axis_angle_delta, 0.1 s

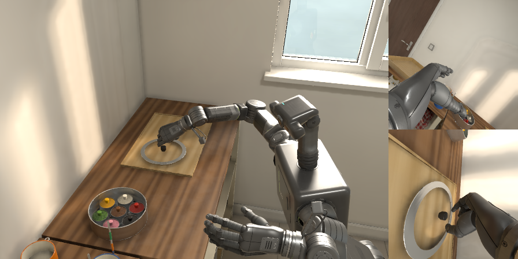R 538 -457 913, 35 -53 -77, 83 55 0, 22, tips 15 21 124, 15 72 126, 6 43 74, -10 40 66, -21 39 60. L 353 301 1218, 59 -80 -14, -79 -53 -29, 96, tips 15 12 123, 21 -106 124, 4 -106 125, -13 -107 122, -28 -104 102. Base. Camera 465 926 1858, -4 -84 -53, -100 4 1

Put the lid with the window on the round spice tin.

right position: 0.1 0.2 0.0; gripper: 2.2; thumb: 0.0 0.0 0.0; middle: 0.0 0.0 0.0; ring: 0.0 0.0 0.0; little: 0.0 0.0 0.0
left position: 0.0 0.0 0.0
base: 0.0 0.0 0.0
